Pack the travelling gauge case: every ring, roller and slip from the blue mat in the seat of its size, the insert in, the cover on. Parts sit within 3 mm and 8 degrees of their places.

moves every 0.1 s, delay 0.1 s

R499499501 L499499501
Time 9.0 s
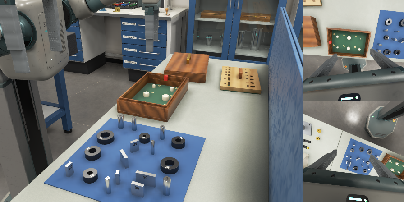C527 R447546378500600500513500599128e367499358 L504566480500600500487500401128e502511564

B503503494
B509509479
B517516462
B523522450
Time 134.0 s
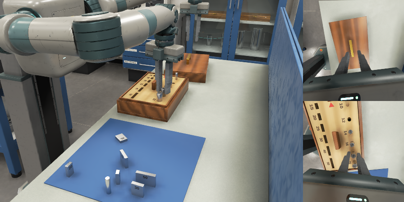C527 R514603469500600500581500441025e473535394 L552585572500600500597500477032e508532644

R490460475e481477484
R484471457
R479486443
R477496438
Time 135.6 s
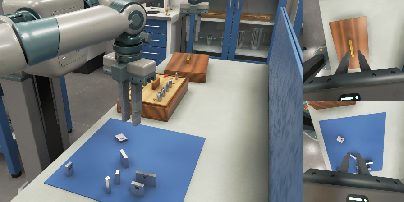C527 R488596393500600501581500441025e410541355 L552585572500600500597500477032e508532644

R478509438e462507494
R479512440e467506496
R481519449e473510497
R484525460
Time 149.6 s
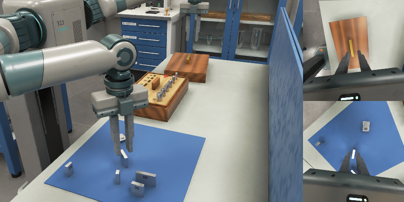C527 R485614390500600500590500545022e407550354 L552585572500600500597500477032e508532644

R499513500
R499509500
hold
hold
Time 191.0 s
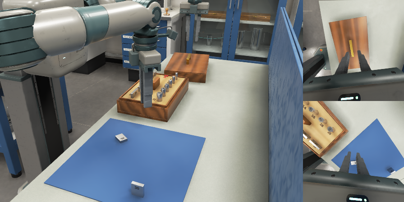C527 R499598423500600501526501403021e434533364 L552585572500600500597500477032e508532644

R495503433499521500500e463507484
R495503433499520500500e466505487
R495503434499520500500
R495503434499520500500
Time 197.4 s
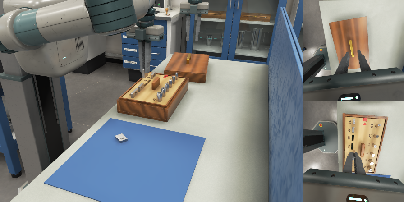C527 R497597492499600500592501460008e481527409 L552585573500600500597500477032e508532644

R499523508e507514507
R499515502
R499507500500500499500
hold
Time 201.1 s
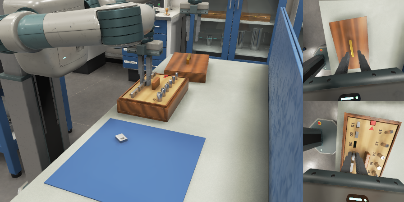C527 R497609494500600500593500464016e483533411 L552585572500600500597500477032e508532644

R499474500
R497476492503497500500
R494484478507492501500
R492492464512487501500
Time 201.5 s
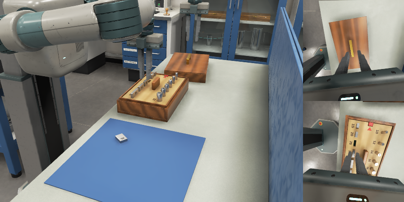C527 R496601493500600502594500466016e480530406 L552585573500600500597500477032e508532644

R490496457514484502500
R489497456515483502500
R489497457515483502500e453527445
R489497457515483502500e451526450
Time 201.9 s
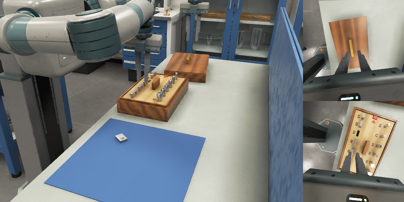C527 R494600479496598518599507485016e465540385 L552585572500600500597500477032e508532644

R489497456515483502500
R488499455515483502529
R488501455515483501500
R488503455515483501500
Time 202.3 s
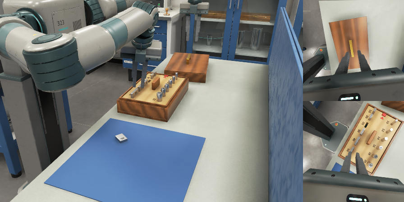C527 R490599464488593534599510507044e448549370 L552585572500600500597500477032e508532644

R488505455515483502500
R488507455515483502500
R488508455515483502500e469518486
R487509455514483501500
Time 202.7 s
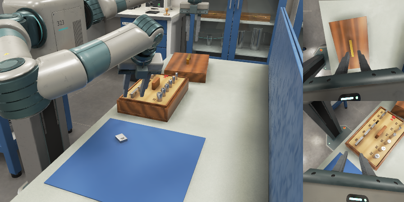C527 R486601448478585548596508528045e434557362 L552585572500600500597500477032e508532644

R487508454514483501500
R487509455514483501500
R488510455514484502500
R489517460511487502500
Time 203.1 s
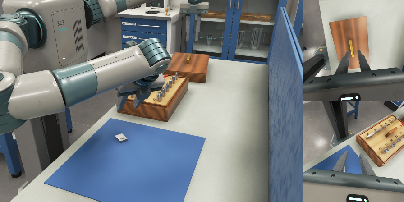C527 R482604432467575556588503548045e427563360 L552585572500600500597500477032e508532644

R490526468
R492530477
R494527484
R496519490
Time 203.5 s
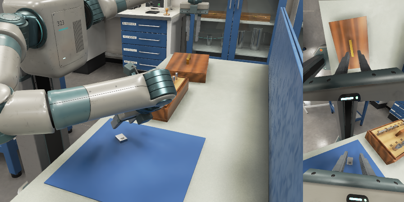C527 R480613421460570559583500556045e424568360 L552585572500600500597500477032e508532644

R498510495
hold
hold
hold
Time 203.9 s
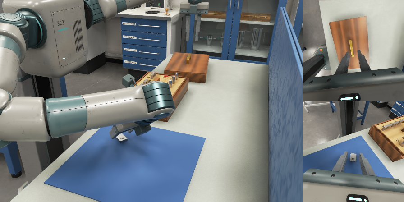C527 R479617419460570559583500556045e423569359 L552585572500600500597500477032e508532644

hold
hold
R499499501
hold
hold
R499499501
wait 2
R499504501
R499509501e501502501
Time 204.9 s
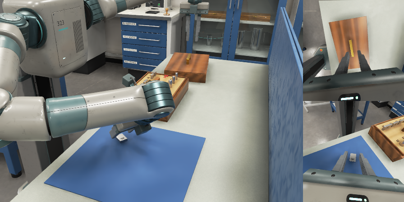C527 R479617419460571559583500556045e423569360 L552585572500600500597500477032e508532644

R498511500e501502501
R498510500
R499507500
hold
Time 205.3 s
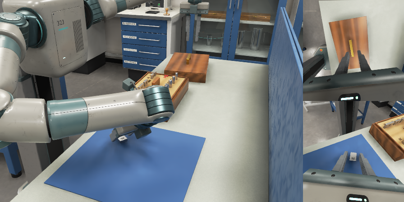C527 R479621419460570559583500556045e423569360 L552585572500600500597500477032e508532644

hold
hold
R499499500500500499460
R499499500500500499460
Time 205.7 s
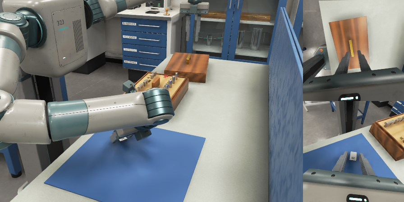C527 R479621419460571559583500556037e423570360 L552585572500600500597500477032e508532644

R499499500500500500463
hold
R499493500
R499482501
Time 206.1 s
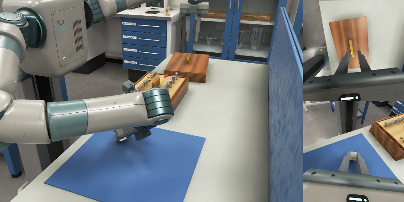C527 R479620419460571559583500556024e423569360 L552585572500600500597500477032e508532644

R500474499498500498500
R503472496496499496500
R506479492492499492500
R510489489488498489500
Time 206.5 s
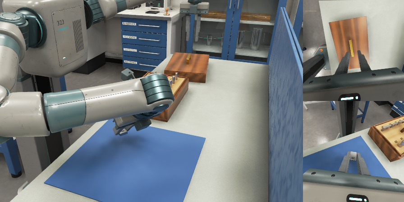C527 R480612418463575555583499556024e423565359 L552585572500600500597500477032e508532644

R513497486484497486500
R514501485482497485500
R515502484482497484500
R515502483482497484500
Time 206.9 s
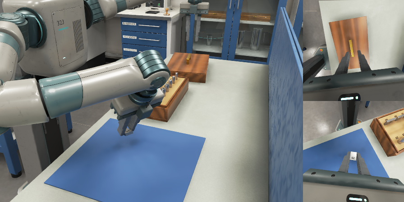C527 R486612412478591535580496560024e422561358 L552585572500600500597500477032e508532644

R515501483483497484500e497487498
R515501483482497485500e497489498
R515500484482497485500
R515500484482497484500
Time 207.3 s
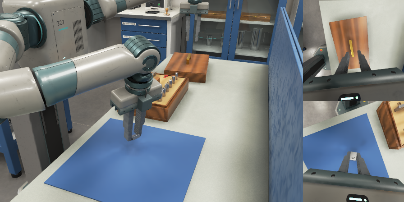C527 R491613406494599514577495564024e421557357 L552585572500600500597500477032e508532644

R516499484483497484500
R516498483483497484500
R515498483482497485500
R515498483482497484500
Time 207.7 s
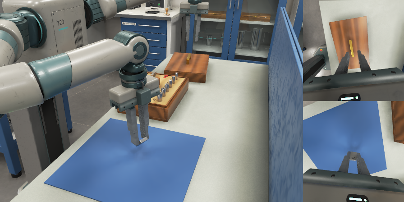C527 R497613400513599493573495568024e419556357 L552585572500600500597500477032e508532644

R515498484482497484500
R515497484482497484500
R515496484482497485500
R516496484482497485500
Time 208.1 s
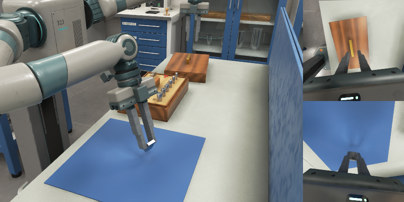C527 R502612395530592475570496571024e418557357 L552585572500600500597500477032e508532644

R516496485482497485500
R515495485482497484500
R513499487484497485500
R510505489487497488500
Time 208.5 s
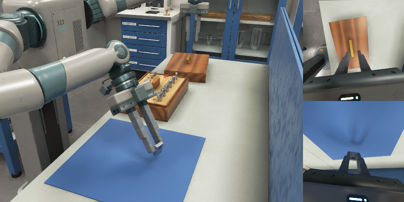C527 R508612390547578459567499574024e417560357 L552585572500600500597500477032e508532644

R507513492491498492500
R503518496495499495500
R501517499
hold
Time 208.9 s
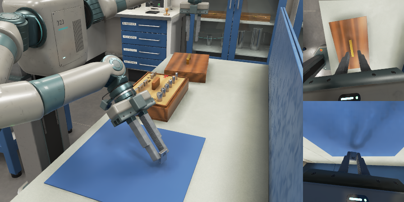C527 R510617388553571454566500575024e417565357 L552585572500600500597500477032e508532644

hold
R499500500
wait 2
R499500500
R499502500
R499503500
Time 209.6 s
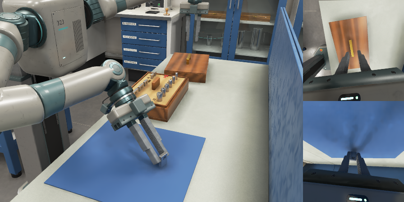C527 R510618388553571454566500575024e416566357 L552585572500600500597500477032e508532644

R499504500
R499503500
R499503500
hold
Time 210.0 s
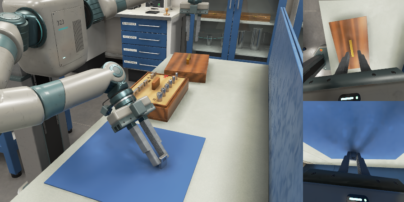C527 R510620388553571453566500575024e416566357 L552585572500600500597500477032e508532644

R499499500500500500500
hold
hold
hold
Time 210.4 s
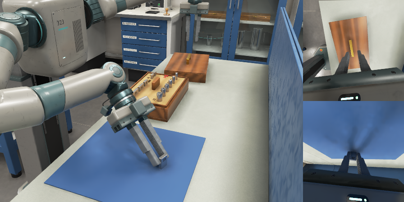C527 R510620388553571453566500575024e416566357 L552585572500600500597500477032e508532644

hold
hold
R499499500500500500510
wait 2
R499493501
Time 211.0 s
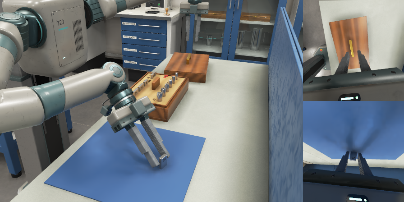C527 R510620388553571453566500575034e416566357 L552585572500600500597500477032e508532644

R499482501
R499470501500501500500
R499462500501502500500
R499467499504506500500
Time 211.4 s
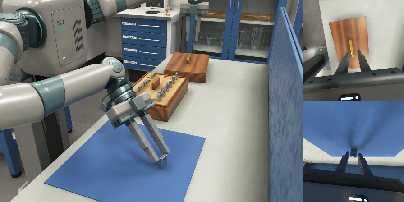C527 R510613388553571453566500575034e417563357 L552585572500600500597500477032e508532644

R499481498507512501500
R499493497510517501500
R499499498511519501500
R499500498512520501500
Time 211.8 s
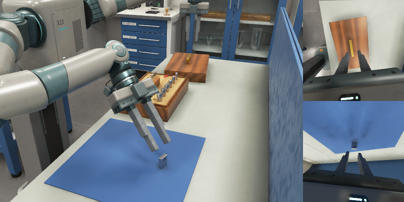C527 R510607387546575453576494564034e422560358 L552585572500600500597500477032e508532644

R498501499512520501500
R498501498511520501500
R499501499511520500500
R499501499511520500500
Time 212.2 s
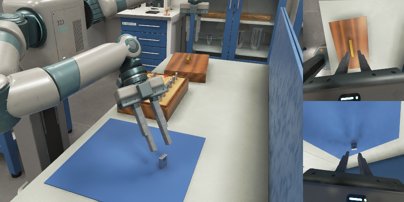C527 R510607387532583455591487540034e427561360 L552585572500600500597500477032e508532644

R499501499512520500487e512498505
R499501499512520501500e510489503
R499500499512520501500e507483501
R499500500512520501500
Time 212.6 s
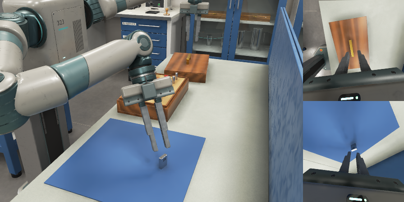C527 R510608386520590461598484514021e430558361 L552585572500600500597500477032e508532644

R499500500511520501500
R499500500511520501500
R499500500512520500500e505492502
R499500500512520500500
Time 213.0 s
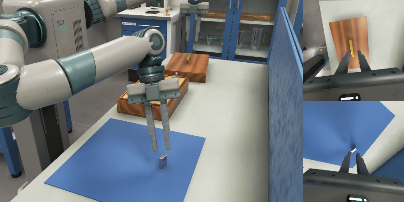C527 R510608386512594468598485491021e432557361 L552585572500600500597500477032e508532644

R500499500512520500500e503492501
R500500501512520501500
R501500501512520501500
R501500501511520500500
